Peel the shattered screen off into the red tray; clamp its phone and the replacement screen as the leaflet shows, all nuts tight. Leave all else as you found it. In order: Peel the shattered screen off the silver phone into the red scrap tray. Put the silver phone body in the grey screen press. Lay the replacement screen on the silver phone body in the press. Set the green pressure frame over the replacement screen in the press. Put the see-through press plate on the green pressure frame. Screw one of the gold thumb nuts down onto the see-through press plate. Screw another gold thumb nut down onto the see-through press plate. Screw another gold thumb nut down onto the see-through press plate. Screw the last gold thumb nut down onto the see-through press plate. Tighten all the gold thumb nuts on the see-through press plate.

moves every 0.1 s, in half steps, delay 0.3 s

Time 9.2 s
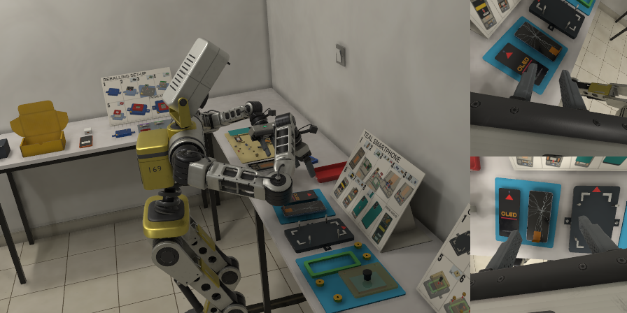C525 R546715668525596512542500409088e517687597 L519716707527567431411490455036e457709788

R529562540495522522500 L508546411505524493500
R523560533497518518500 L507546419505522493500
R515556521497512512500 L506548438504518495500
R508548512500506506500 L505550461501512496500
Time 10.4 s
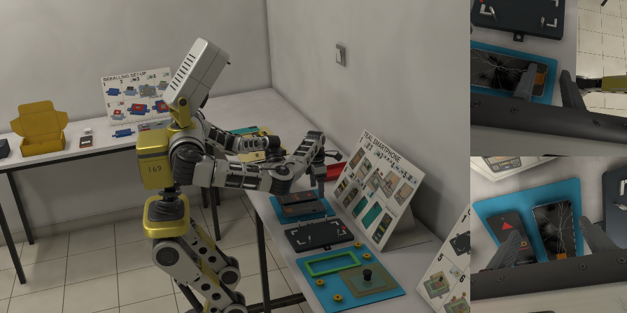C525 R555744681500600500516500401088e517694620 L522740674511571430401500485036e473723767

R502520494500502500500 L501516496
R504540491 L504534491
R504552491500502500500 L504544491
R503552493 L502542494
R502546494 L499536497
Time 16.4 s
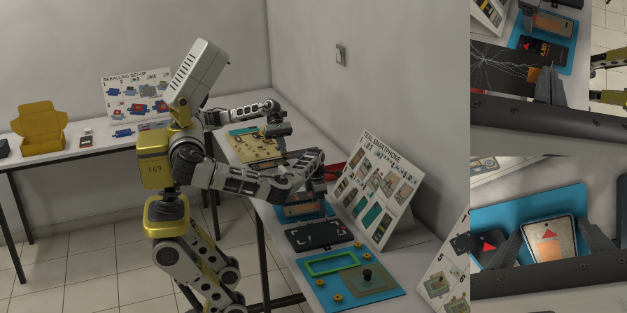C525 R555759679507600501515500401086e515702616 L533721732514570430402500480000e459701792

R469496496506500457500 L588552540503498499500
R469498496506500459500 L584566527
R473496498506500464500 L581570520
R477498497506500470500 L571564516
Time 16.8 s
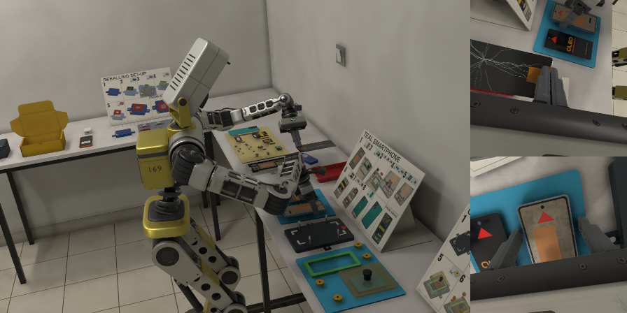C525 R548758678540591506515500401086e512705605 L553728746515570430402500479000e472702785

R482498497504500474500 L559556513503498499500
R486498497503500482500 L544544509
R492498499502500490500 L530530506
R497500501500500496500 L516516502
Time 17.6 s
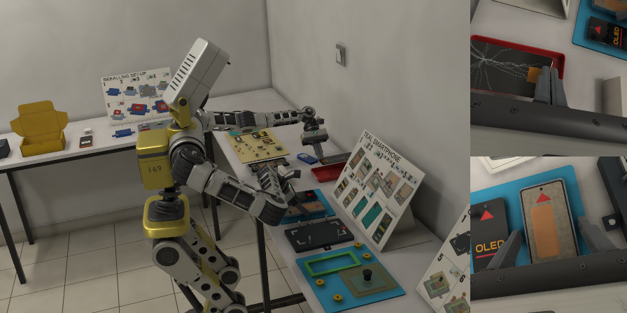C525 R543757677562578510515500401086e509709600 L570743749516570431402500478000e492698767

hold
L496516488500498500500
L492534477500496500500
L492544477500496500500
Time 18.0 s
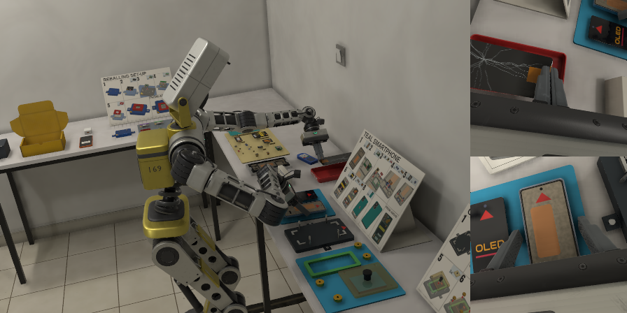C525 R543757677562578510515500401086e509709600 L570743750516571431402500478000e492698767

L494544483
L498540488
L500534496
L500524500
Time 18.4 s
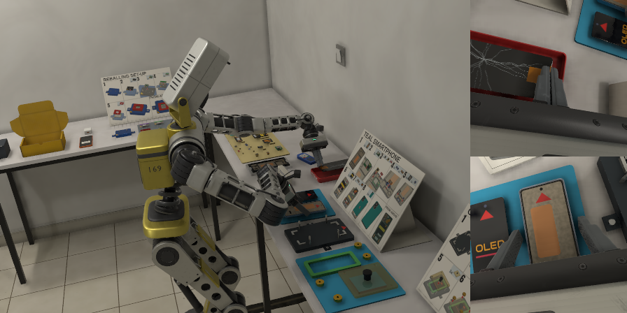C525 R543757677562578510515500401086e509709600 L568753745517571432403500476000e489704768

L500518500
hold
L500502500
hold
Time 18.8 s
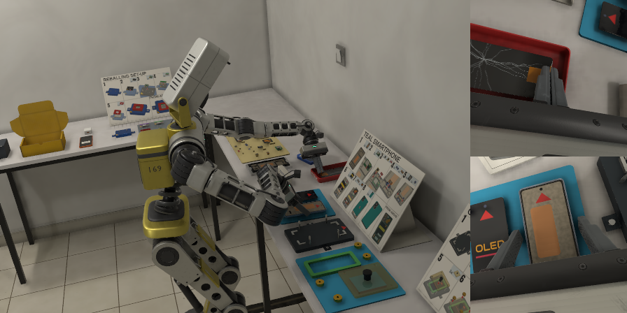C525 R543757677562578509515500401086e509709600 L568757745517571431403500476000e490705765

hold
L502500501500500500514
hold
L500500500
hold
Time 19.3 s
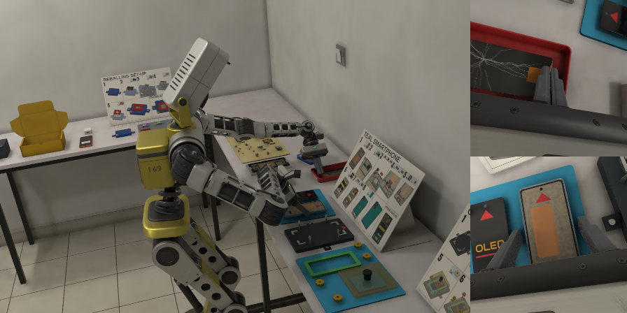C525 R543757677562578510515500401086e509709600 L568758745517571431403500476005e490705765

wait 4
R500498500501500498500
hold
hold
hold
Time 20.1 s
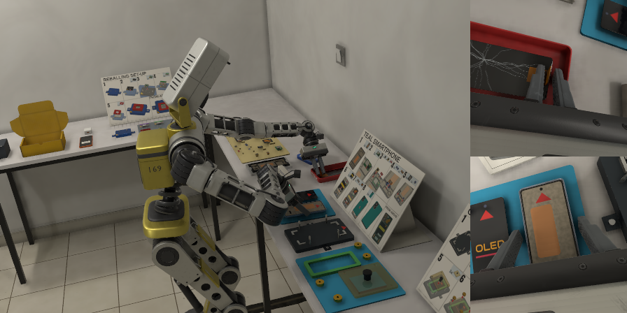C525 R543757677562578510515501401086e509709600 L568758745517571431403500476014e490705765

R500500500498500499481
hold
R500500500
hold
hold
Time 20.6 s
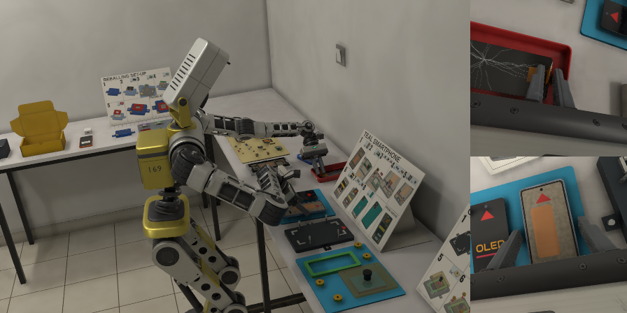C525 R543757677563577509515500401073e509709600 L568758745517571431403500476014e490705765

R500500500500500500492
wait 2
R500478500 L500478500
R501454498 L498454499
R501426492 L492430499
R504416480500498500500 L480418496
R509434450500496500500 L456422491
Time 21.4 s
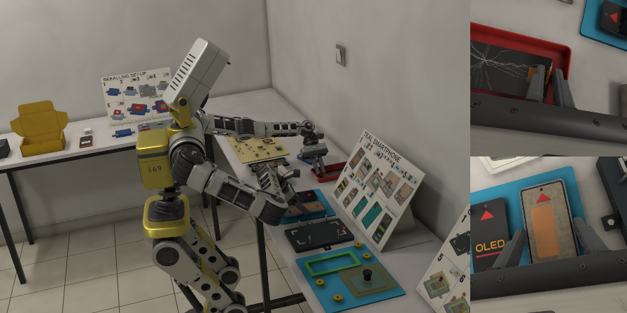C525 R543754677563577509515500401074e510708600 L568754745517571432403500476014e489705767

R517464421500496500500 L433436484e433516555
R520486402500496500500 L419444480499498502500
R521496401500496500500 L417448482497494501500
R520500402500494500500 L417452492498478499500
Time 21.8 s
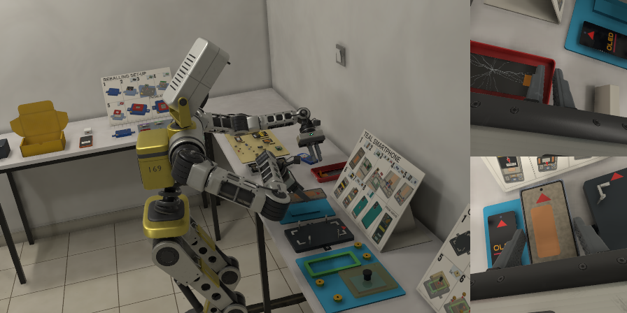C525 R544740669562577511517500401074e510701589 L562738743518571432403500475014e478705778

R518502408 L419458502500458500500
R514510422500496500500 L430468517499434502500
R511518440 L443478529497418501500
R508524464 L453486531498422499500
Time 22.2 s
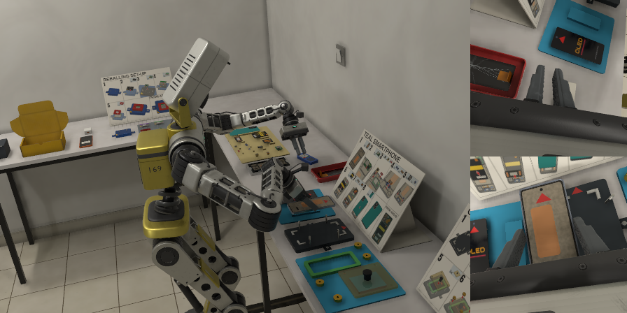C525 R549739645562578513521500402074e498696568 L542726741530571437409501458014e457703792

R504526484e492498493 L460490525498434499500
R501518496 L471494518498448499500
L479496515497462501500
L488498508497478501500
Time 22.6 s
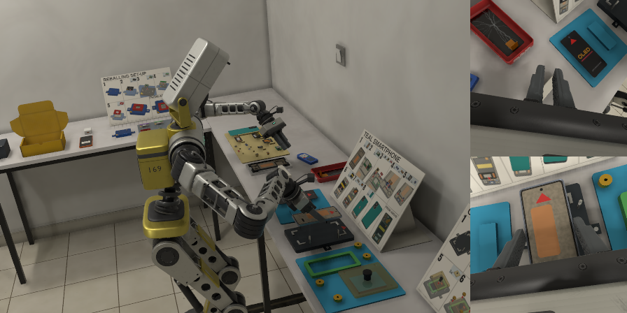C525 R550743637561578514522500402074e492694562 L532723747557571459441501419014e434682801

R500500500 L496500505498490499500
L499500502
hold
hold
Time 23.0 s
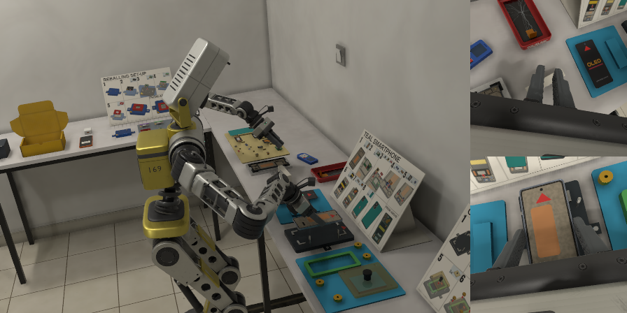C525 R551744637562577514522500402074e492694562 L528722749566571473462500408014e431673801

hold
R500512496501498498500
R500526489501496498500
R500532489
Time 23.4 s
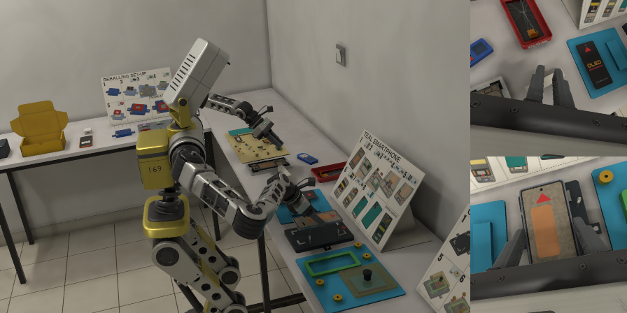C525 R551745637562578514522500402074e492694562 L528722749566570473463500407014e431673801

R500532494
R501528498
R500524500
R500520500498500499500
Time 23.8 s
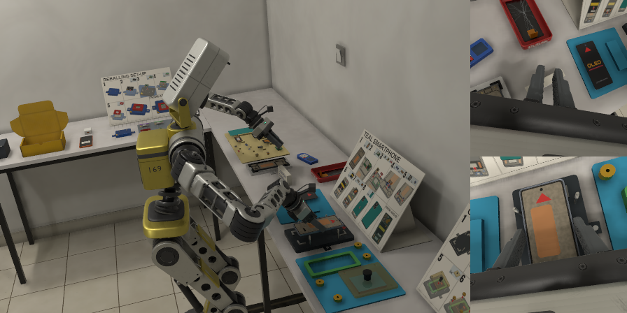C525 R551752635562577515524500403074e490696561 L528722749566570473463500407014e431673801

R498516499
R500512500
R500508500
R500506500
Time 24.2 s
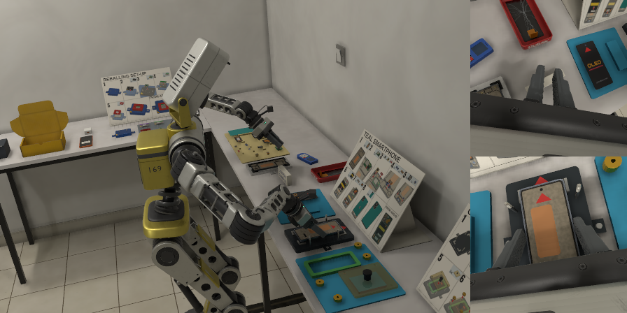C525 R551756635562577515524499403074e490698561 L528722749566570473463500407014e431673801

hold
hold
R500500500
hold
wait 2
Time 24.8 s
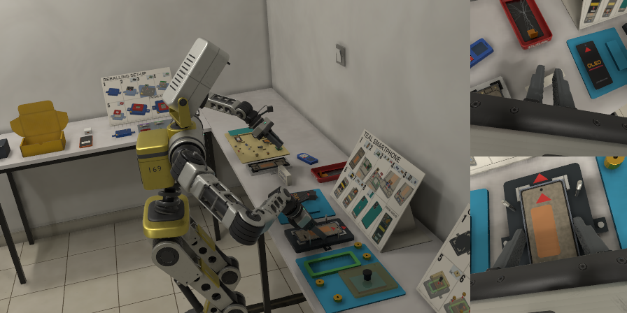C525 R551757635562577515524500403074e490699562 L528722749566570473463500407014e431673801

R500500500500500500510
hold
hold
hold
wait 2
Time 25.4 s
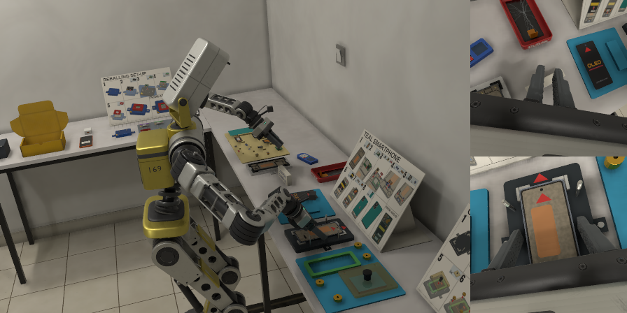C525 R551757635562577515524500403084e490699562 L528722749566570473463500407014e431673801

R500478500500500500503
R499454504
R496436520500500506500
R494432541497500514500
R493454571494502519500
R489484592494504526500e578502590
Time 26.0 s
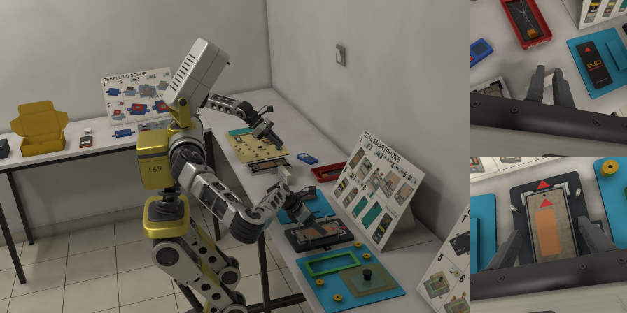C525 R550748636561578515524500403087e491696562 L528722749566570473463500407014e431673801

R486500604492504529500 L500502500
R486502604492504529500
R484502604494502530500
R484502604494502530500
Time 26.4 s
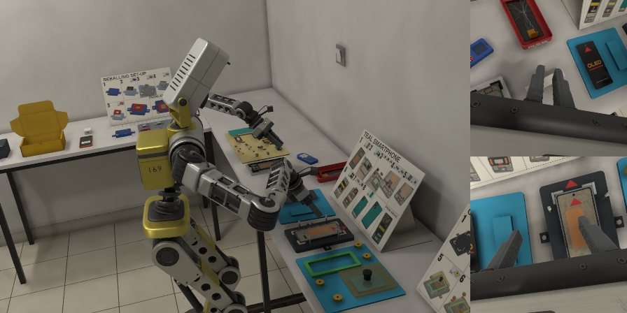C525 R548743655546588510522500402087e507696579 L528722749566570474463500407014e431673801

R484502604494504530500
R484502604495504528500
R486500600495504528500
R487502596496502526500
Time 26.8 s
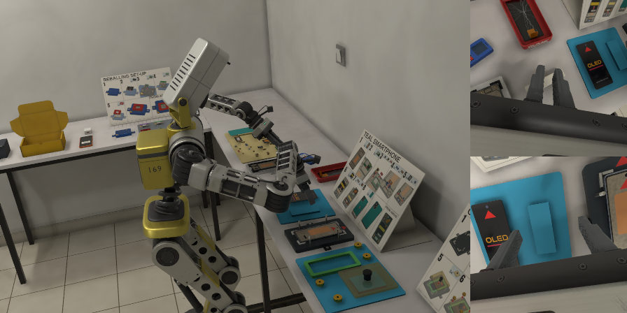C525 R545743677525597504519500402087e516697605 L528722749566571474463500407014e431673801

R489510582497502523500
R490520563497502518500
R496526537500502511500
R498528514
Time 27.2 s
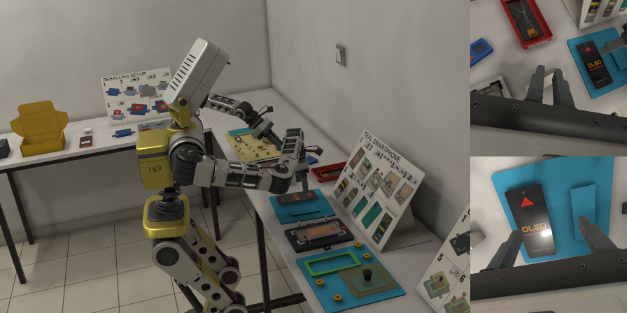C525 R542744698505600500517500401087e516695630 L528722749566571473463500407014e431673801

R501520503
hold
hold
R501500498
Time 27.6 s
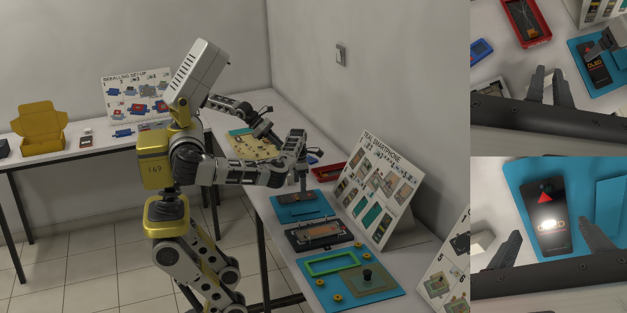C525 R541749703500600500516500401087e514696636 L528722749566570473463500407014e431673801

hold
hold
R502518501
R502536501498502499500
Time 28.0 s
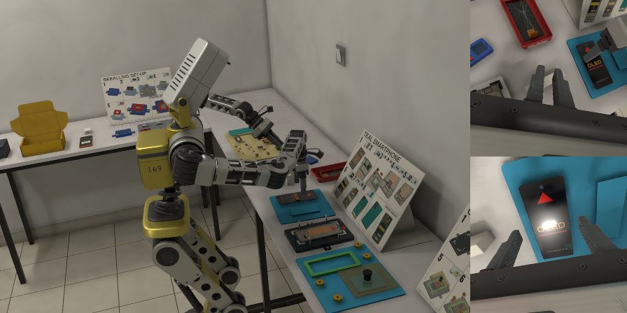C525 R541749703500600500516500401087e514696636 L528722749566570473463500407014e431673801

R500540500
R500534500
R501526498
R501516498
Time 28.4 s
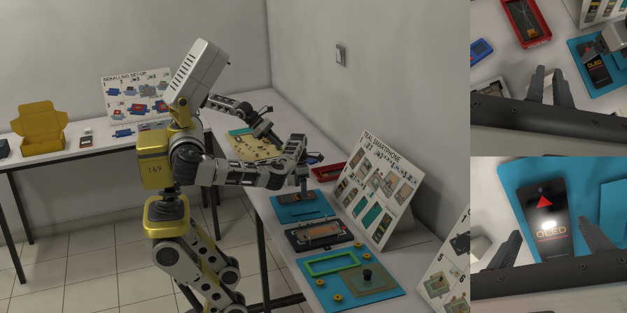C525 R541755703500600500515500401087e513698637 L528722749566570473463500407014e431673801

R500508500
hold
R500500500
hold
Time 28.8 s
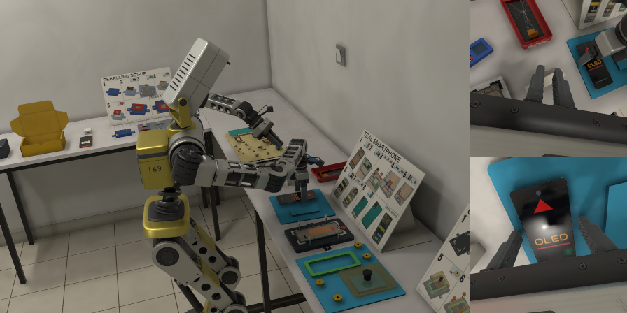C525 R542759703500600500516500401087e513700637 L528722749566570473463500407014e431673801

R500500500500500500479
hold
hold
hold
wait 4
